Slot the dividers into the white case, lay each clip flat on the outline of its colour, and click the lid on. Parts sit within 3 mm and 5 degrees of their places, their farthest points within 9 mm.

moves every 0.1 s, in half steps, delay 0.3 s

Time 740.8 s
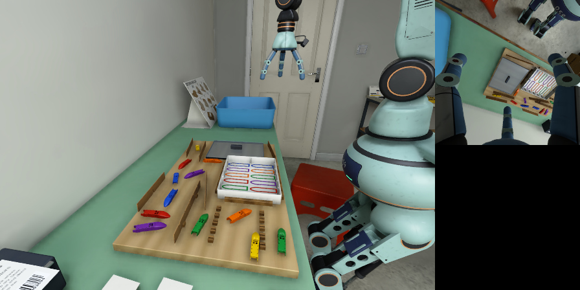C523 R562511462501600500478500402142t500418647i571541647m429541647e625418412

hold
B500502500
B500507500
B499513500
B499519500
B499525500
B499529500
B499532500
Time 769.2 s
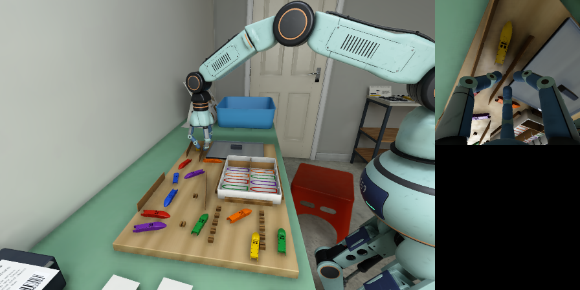C523 R483577444502600500600498490024t500480647i517510646m482510647e551476409

R498520499501500504500
R501516498
R500506500
R500500500
hold
Rt500506500i496498501m505497500
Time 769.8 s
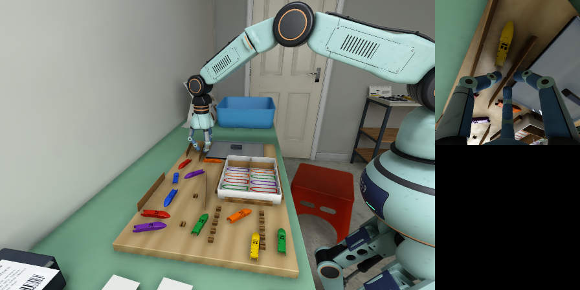C523 R483580444500600500600500490024t500480647i517510646m482510647e551477410

hold
Ri496497500m505497500
Rt500506500i495497500m505497500
Rt500505500i495497500m505497500
Rt500506500i495497500m505497500
Rt500506499i494497499m506497499
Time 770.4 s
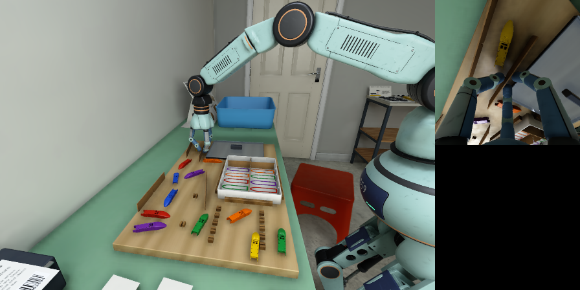C523 R483580444500600500600500491015t500486647i514508647m487508647e551477410

Rt500501499i494496499m502499499
Ri494496499
Rt500512494i486491491m514491491
Rt500523486i476486480m526484480
Rt500530479i469482469m533480469
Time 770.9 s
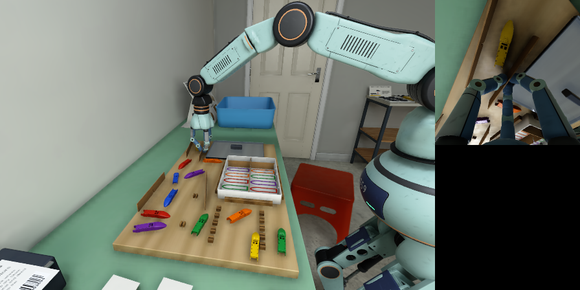C523 R483579444500600500600500491005t500490647i509506648m491506648e551477410

Ri470481471m531480471
Rt500528481m530480472
Rt500527481i471481472
hold
hold
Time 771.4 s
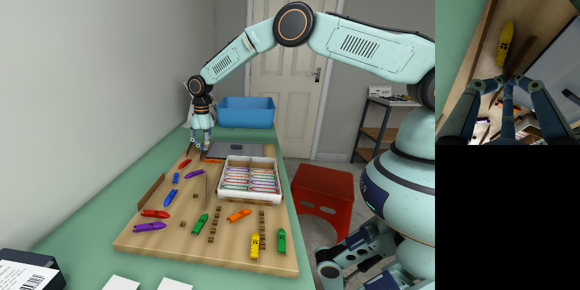C523 R483580444500600500600500491000t500493646i505504646m495504646e551477410

R500480500
R503460499500498500500
R513442486500484500500m529479473
R529438470500468500500
R546452452500450500500
R561472440501436498500
R564488435501430498500
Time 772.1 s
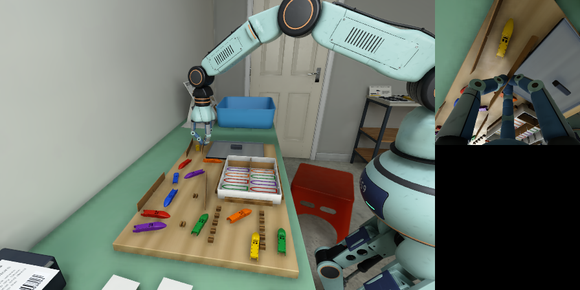C523 R486568441500600500600500503000t500493646i505504646m495504646e555466407

R565496434499428497500
R568500432499428497500i472480471m528479472
R570500431501426498500
R568500432501428498500
R564504435499430497500
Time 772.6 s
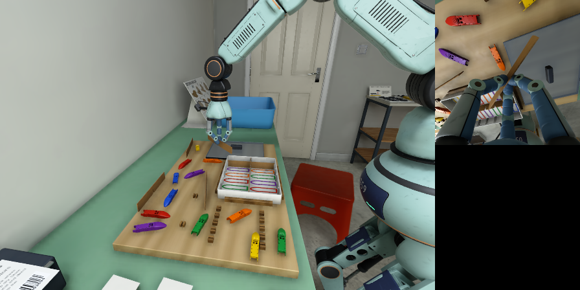C523 R502565425500600501582500558000t500493646i505504646m495504646e563451399

R562510437498434499500i472480472m527478473
R559516440498440499500
R545520454499464497500
R529520472499486497500
R515514488
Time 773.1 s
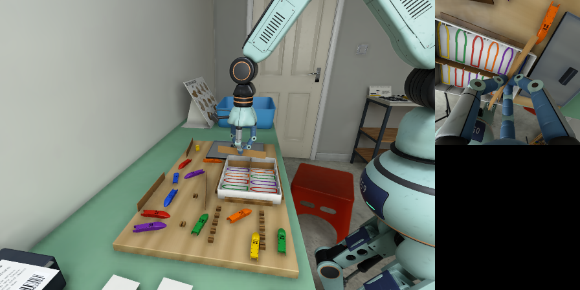C523 R522567406500600501524499597000t500493646i505504646m495504646e574438389

R503504497
R501500498500500500500
hold
R500500500
hold
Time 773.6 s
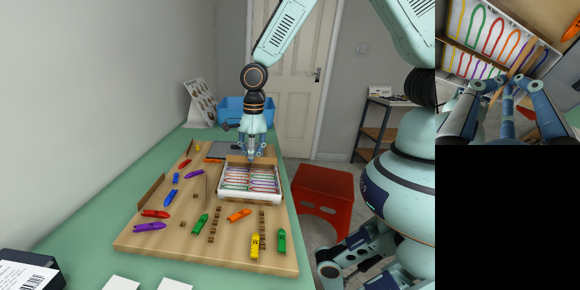C523 R526570402501600500518500598000t500493646i505504646m495504646e574438388

R498504499
R498508499500502500500
R498514499i473479473m526478474
R500516500
R500516500
R500516500
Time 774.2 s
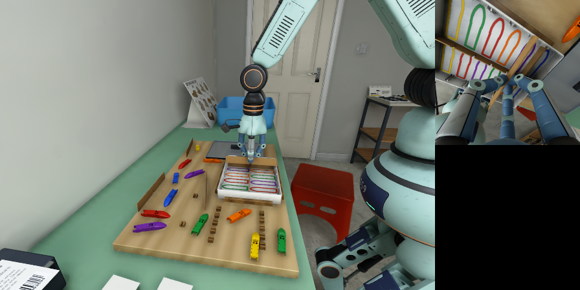C523 R525572401501600500518499598000t500493646i505504646m495504646e573439388

R500510500
R500506500
hold
hold
Rt500522486i479484481m521482482
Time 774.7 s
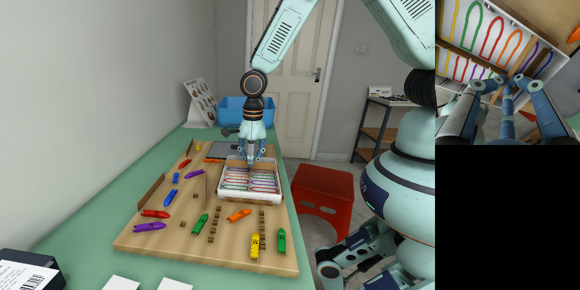C523 R525574402501600500518500598000t500492646i505504646m495504646e571440388

Rt500508496i492494495m507493495
Rt500499500i501500500m499500500
Rt500497500i503501500m497501500
Rt500496500i504502500m496502500
hold
hold
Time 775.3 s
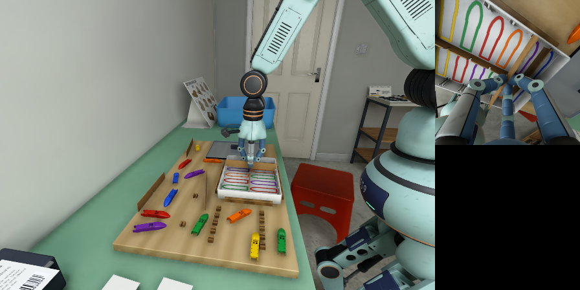C523 R525574402501600500518500598001t500490647i507505646m493505646e571440388

Rt500499500
R500496500
R500486500
R500474500i501500500m499500500
R500468500t500499500i502500500
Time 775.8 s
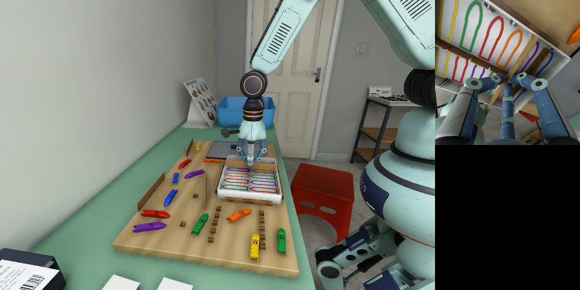C523 R525575401501600500518500598008t500488646i510506646m490507646e571440388

R500470500m498500500
R499484496496500501500
R498494493491500501500
R498500493489498502500
R498502493489498502500
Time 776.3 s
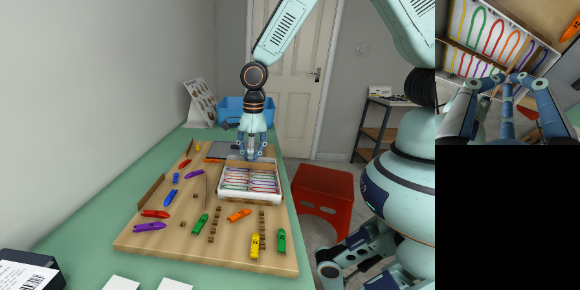C523 R525568401501600500518500598011t500486646i511506646m489507646e575437387

R499508496491500501500
R500516500
R500522500
R500522500
R500522500
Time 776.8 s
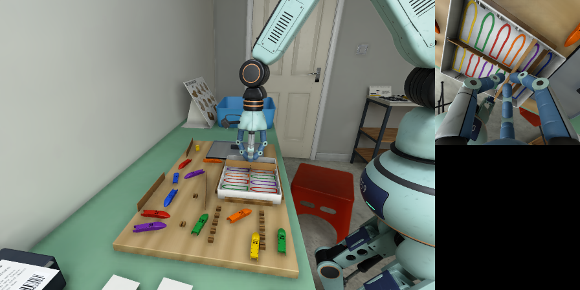C523 R525569399499600491518509598011t500486646i512506646m488507646e574438389

R500522500i500501501m499501501
R501522498
R501524498i501502501
hold
hold
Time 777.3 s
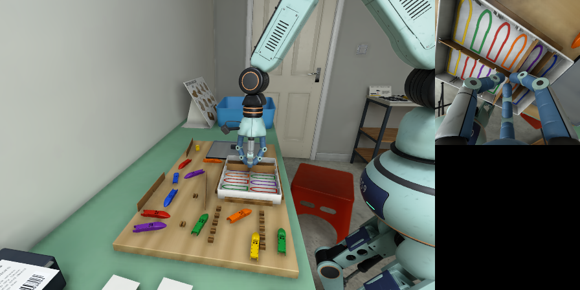C523 R525573400499600491518509598011t500486646i511506646m489506646e572440390

R501514498i502503502m499502502
hold
R501510498t500494500i508506502m493506502
R499494497i509507502m492507502
R493476496500506500500i510508503m491507503
R474466483499526497500i505504501m495503501
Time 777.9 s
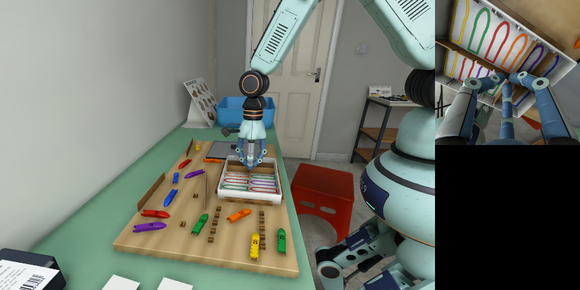C523 R525575400499600491518509598011t500485646i511506645m489506645e571441390

R453468469498550495500i500499500m500499500
R441480463496564492500i498497499
R439492462496568492500i497497499m502498499
R439498462497572490500
R437500461497574490500
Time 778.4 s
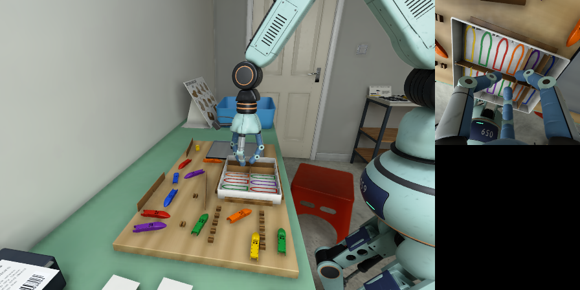C523 R516568394500600490548509587026t500480646i519511647m482511647e571440387

R438506460496572492500
R439512462496572492500
R443522463497572490500
R448530467497564490500
R460534474498546493500
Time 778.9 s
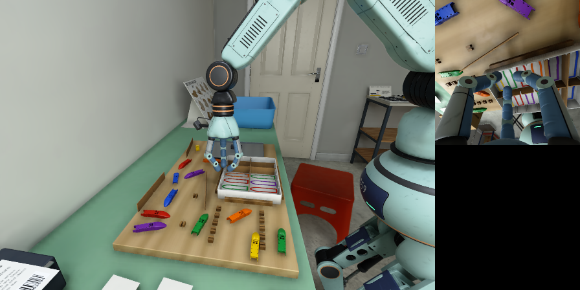C523 R501569384501599488590504544024t500480646i517510647m483510647e564446384

R476530483499522497500
R488520492
hold
R500500500
hold
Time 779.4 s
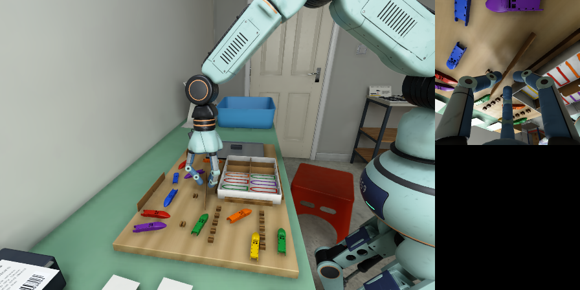C523 R490577377502599486600498503024t500480646i517510647m483510647e554458381

R500502500
R499512502501500503500
R501520503
R501514503
hold
hold
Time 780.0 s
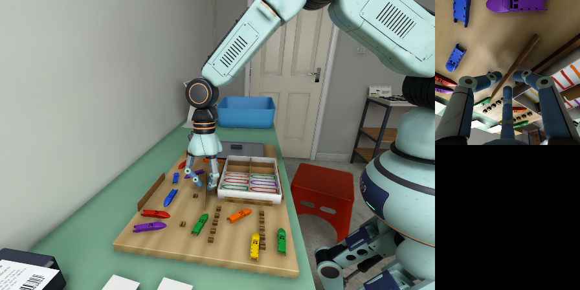C523 R490578377501599487600500503024t500480646i517510647m483510647e553458381

hold
R500502500t500505500i496498500m504497500
hold
R500500500i496498500m504497500
Rt500505500i495497500m505497500
Rt500505500i495497500m505498500
Ri495497500m505498500
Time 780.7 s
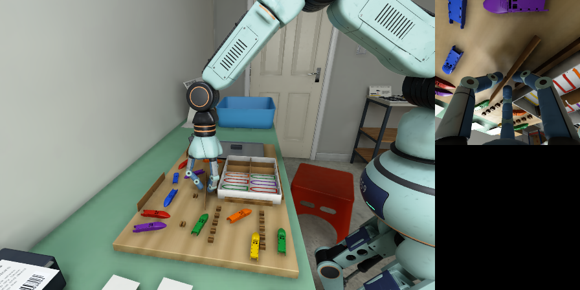C523 R490580378501599487600500503018t500484646i515509647m485509647e553459381

Rt500505500i495497500m505497500
Rt500503500i495497500m505497500
Rt500499500i499499499m505497499
Rt500506497i492495495m508495495
Rt500517490i479488485m520488485
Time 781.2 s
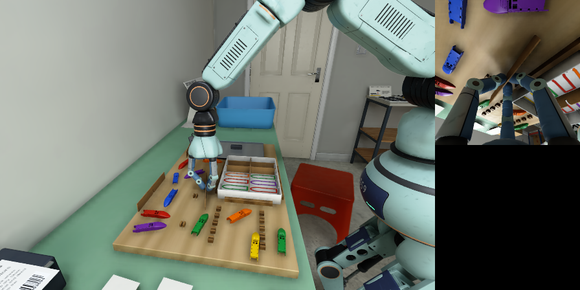C523 R490580378501599487600500503005t500490647i509505648m491505647e553459381

Rt500527482i470483474m529483474
Rt500528480i469481471m530482471
Rt500527481i469482470m531482470
Rt500526482i469482471m530482471
hold
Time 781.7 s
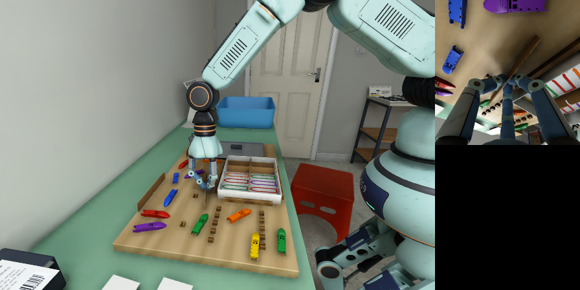C523 R490580378501599487600500503000t500492646i505504646m495504646e553459381

hold
R500480500
R502460501500498500500
R511450498502480501500
R522450497504458501500
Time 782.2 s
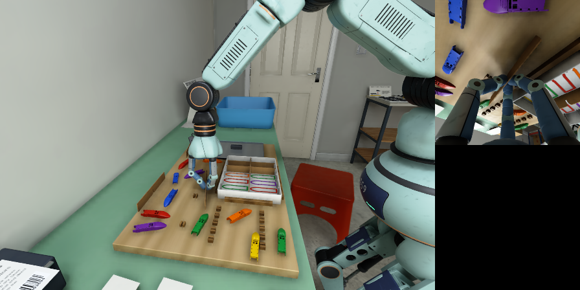C523 R490578378501599487600500503000t500492646i505504645m495504645e553458381

R535462495504442501500
R546478495503432499500
R551490494503428499500
R553498495503428499500
R553500495501428498500
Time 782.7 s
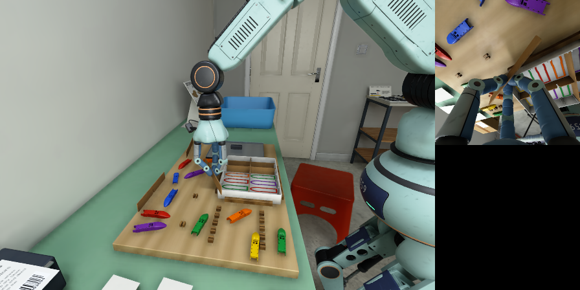C523 R498567377505599490590500543000t500492646i505504645m495504645e560449379

R553502495499428496500
R553506495498428495500
R551508494498434495500
R546512495499450497500
R537514496499472497500
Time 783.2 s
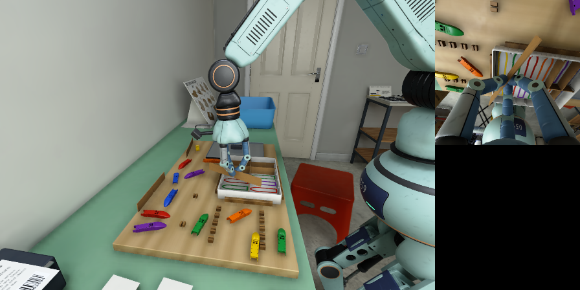C523 R512568376512599496542499591000t500492646i505504645m495504645e565444377

R522508497499488497500
hold
hold
hold
R499504502499498502500
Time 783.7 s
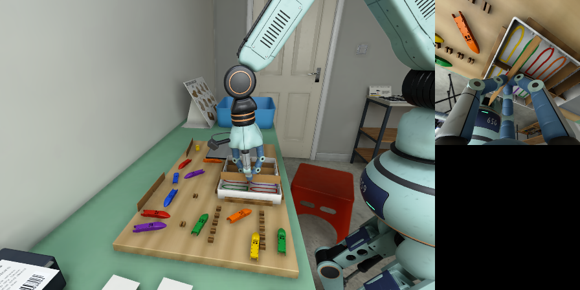C523 R521570375514599498518500598000t500492646i505504645m495504645e567442376

R499508502501498503500
R500514500
R500518500
R500518500
R500516500
R500512500
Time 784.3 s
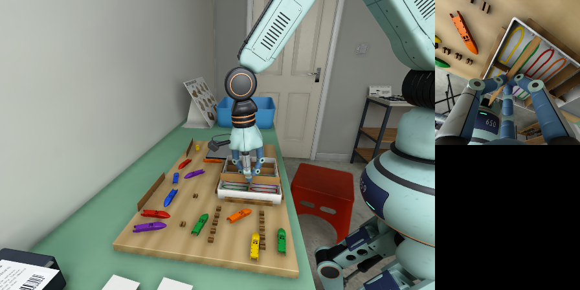C523 R520571375513599498517499599000t500492646i505504645m495504645e567443376

hold
hold
hold
Rt500514492i483490488m517490488
Rt500501500i499500500m501500500
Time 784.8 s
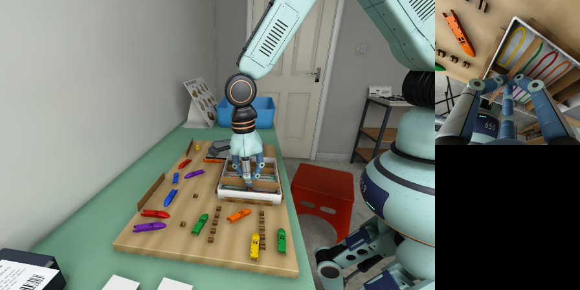C523 R520575375513599498517499599000t500492645i505504645m495504645e565444376

Rt500498500i502501500m498501500
Rt500496500i503502500m497502500
hold
hold
hold
Ri501500500
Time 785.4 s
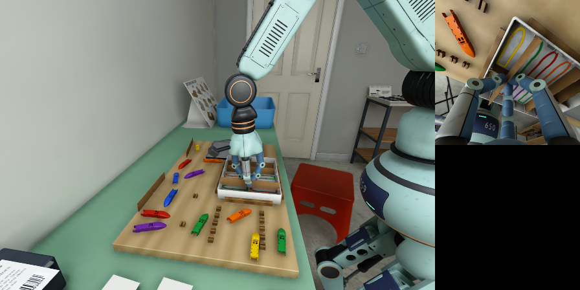C523 R520575375513599498517499599005t500489646i508506646m492506646e565444376

R500492500t500498500
R500480500
R500470500t500499500i502500500m498500500
R500468500i503500500m497500500
R501474498498500506500t500500501
R502488494494500513500i502501501
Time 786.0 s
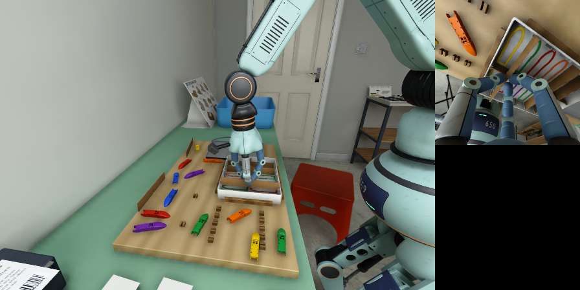C523 R520571375513599498517499599008t500487646i509506646m491506646e567442376

R501496492492502516500
R501500492492502518500
R500506494495502515500
R501514496
R499518497t500499500
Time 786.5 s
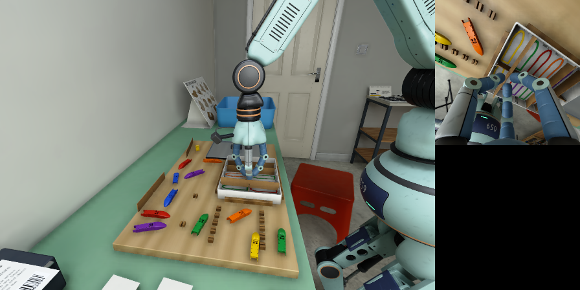C523 R520568373502600493518506598011t500487647i512507647m489507646e572438377

R500520500
R500520500
R502524501m499501501
R500524500498498499500
R500524500
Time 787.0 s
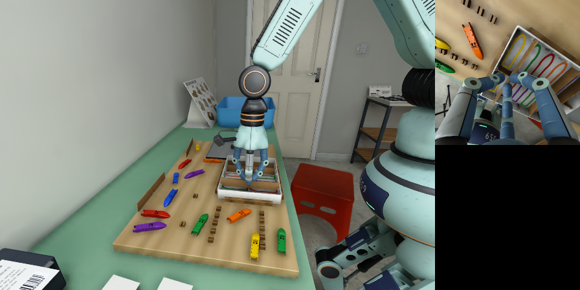C523 R520572373499600492518508598011t500486647i511507646m489506646e571439377

R500520500i501500501m498502502
Ri502501501m498502502
hold
Ri503502502m498503502
Rm497504503
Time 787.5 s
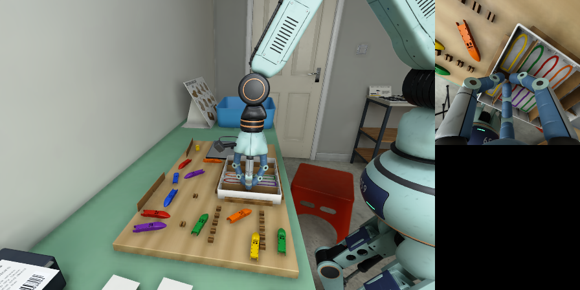C523 R520575373499600492517508598010t500486647i511506645m489505645e568441378

R499502497t500494500i509506502m491508503
R496482499i510506503m490509503
R475468500502488501500i511506502m489508502
R440464503503468503500i503501500m497502500
R410476505502448505500i498499499m502498499
R397488505504436506500m503497499
R394496506506428506500
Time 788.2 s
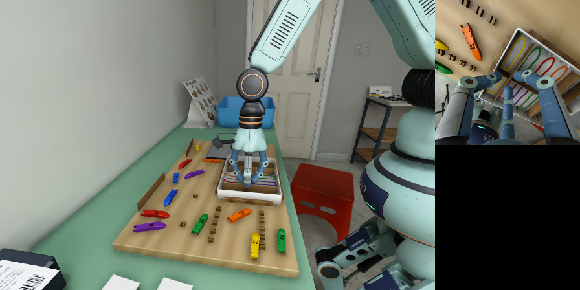C523 R516570373499600493510507599029t500480647i520512648m480513648e569440377

R395500504506426506500
R394500506506426506500
R394502506506426506500
R392504505507426504500
R395506504507428504500
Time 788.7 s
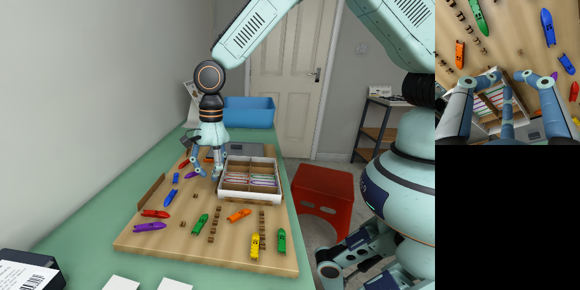C523 R488568375498600496449502586025t500480647i518510647m482511647e556454376

R399514505507432504500
R403526505507436504500
R421534502505452504500
R446536503503474503500
R472524501501492503500
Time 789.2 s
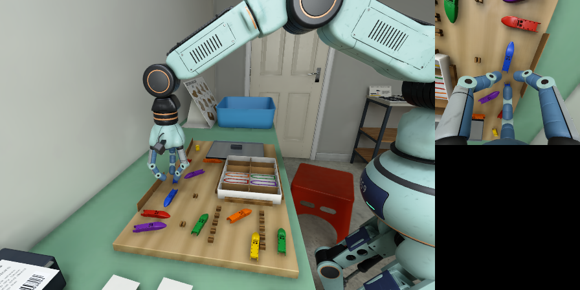C523 R460570376497600500407497536025t500480647i518510647m482511647e541481375

R489510501
hold
hold
R497512501499498502500
R497522501
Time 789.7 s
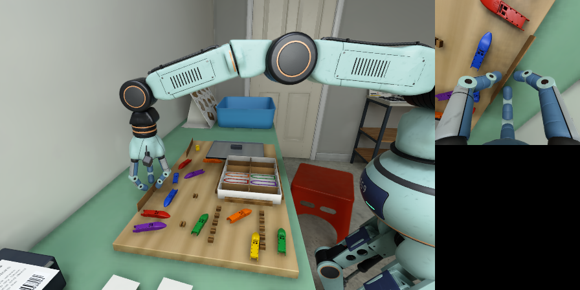C523 R450576377496600502402496519025t500480647i518510647m482511647e537497375

R500516500
hold
hold
hold
Rt500505500i495497500m505497500
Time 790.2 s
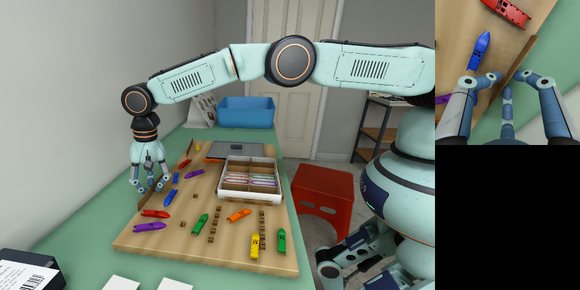C523 R450580377495600501402495518025t500480647i518510647m482511647e537498375

hold
Rt500505500m505497500
Rt500505500i495497500m505497500
Rt500505500i495497500m505497500
Rt500505500i495497500m505497500
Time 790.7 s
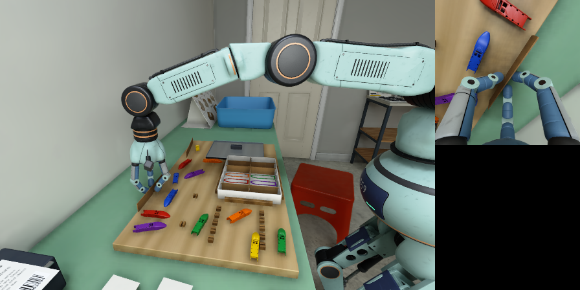C523 R450579377495600501402495518016t500484647i513508647m486508647e537498375

Rt500505500i495497499m506496499
Rt500505500i495497499m506496499
Rt500505497i493496496m507496496
Rt500515491i481488486m519489486
Rt500524483i471482474m529482473
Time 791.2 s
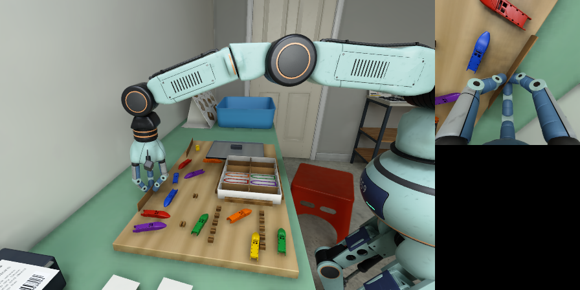C523 R450579377495600501402495518004t500490647i508505647m492505648e537498375

Rt500527481i469481470m531481470
Ri470482472m530481472
hold
hold
R500478500
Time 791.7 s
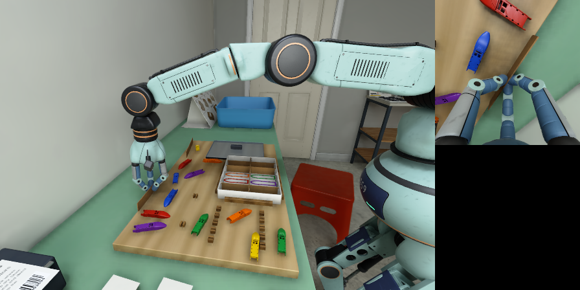C523 R450579377495600501402495518000t500492646i505504645m495504645e537498375

R504454501500498500500
R528438503502482501500
R559436506503462499500
R587452506503444497500
R603478508503430497500
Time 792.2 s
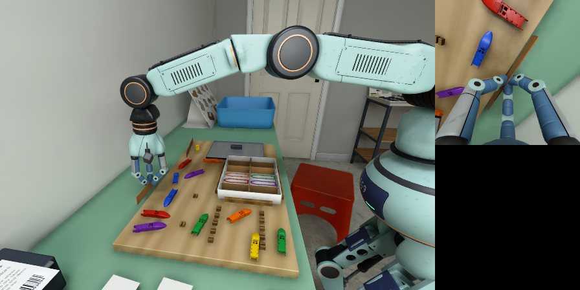C523 R450573377495600501401495516000t500492646i505504645m495504645e538494375

R611494509502426494500i471481473m529481473
R613498509502426494500
R611502510502426494500
R611502509502424494500
R611504509502424494500
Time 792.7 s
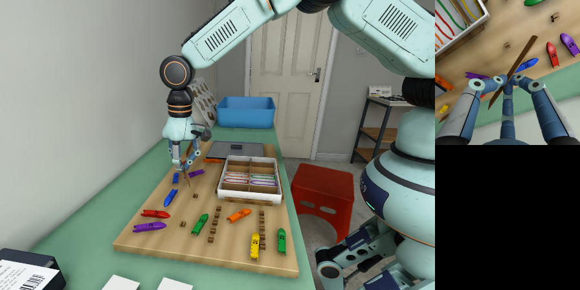C523 R479565379496600501413497452000t500492646i505504645m495504645e555456377

R611504509501426496500
R609510510501430496500
R602516510501438496500
R575522504501462496500
R550522502501482496500
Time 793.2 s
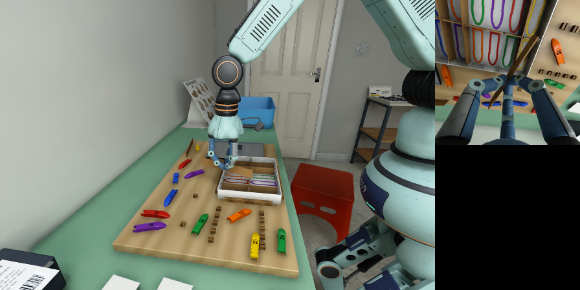C523 R510566382498600500465500406000t500492646i505504645m495504645e570440379

R523514501
R508506501t500526481i472480473m528480473
hold
hold
R497502501498500499500
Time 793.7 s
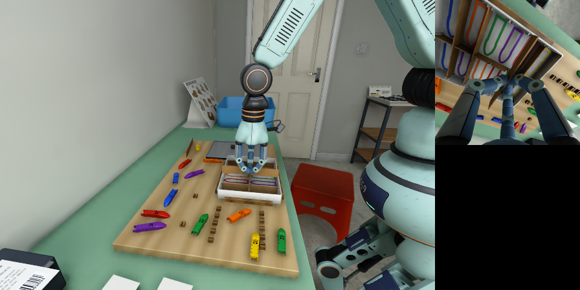C523 R522570383500600501483501402000t500492646i505504645m495504645e573438379

R499506502498502499500
R499512502
R500516500
R500518500
R500516500
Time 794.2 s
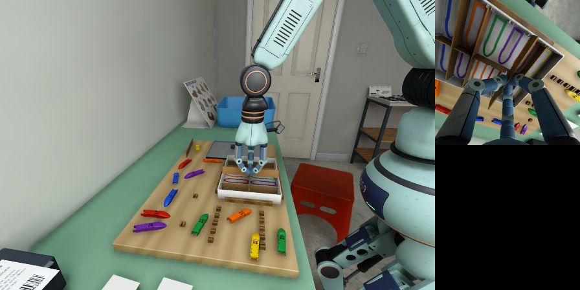C523 R522572383500600500482500402000t500492645i505504645m495504645e572439379

R500510500
hold
hold
Rt500520487i478484482m522484482
Rt500507496i492494495m508494495
